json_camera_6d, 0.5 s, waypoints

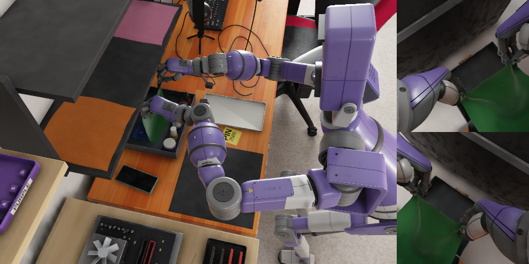R -136 -194 1313, -64 41 65, -77 -41 -49, 0, tips 16 52 119, 23 55 125, 4 52 124, -13 49 122. L -173 -69 1224, -60 26 76, 72 58 37, 0, tips 14 -55 120, 22 -59 125, 4 -57 124, -12 -52 119. Base. Camera 1128, -1 -57 -82
{"right": {"position": [-0.136, -0.194, 1.313], "rotation": [-0.067, 0.813, -0.578, -0.769, -0.411, -0.489], "gripper": 0.000, "thumb": [0.016, 0.052, 0.119], "index": [0.023, 0.055, 0.125], "middle": [0.004, 0.052, 0.124], "ring": [-0.013, 0.049, 0.122]}, "left": {"position": [-0.173, -0.069, 1.224], "rotation": [0.345, -0.768, 0.539, 0.722, 0.584, 0.370], "gripper": 0.000, "thumb": [0.014, -0.055, 0.120], "index": [0.022, -0.059, 0.125], "middle": [0.004, -0.057, 0.124], "ring": [-0.012, -0.052, 0.119]}, "base": [0.000, 0.000, 0.000]}

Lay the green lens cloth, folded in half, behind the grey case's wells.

{"right": {"position": [-0.198, -0.179, 1.360], "rotation": [-0.070, 0.813, -0.578, -0.840, -0.361, -0.406], "gripper": 0.000, "thumb": [0.020, 0.075, 0.105], "index": [0.019, 0.033, 0.114], "middle": [0.005, 0.043, 0.120], "ring": [-0.013, 0.049, 0.122]}, "left": {"position": [-0.235, -0.053, 1.272], "rotation": [0.339, -0.770, 0.540, 0.792, 0.543, 0.278], "gripper": 0.000, "thumb": [0.020, -0.079, 0.104], "index": [0.020, -0.039, 0.116], "middle": [0.005, -0.049, 0.120], "ring": [-0.012, -0.052, 0.119]}, "base": [0.000, 0.000, 0.000]}
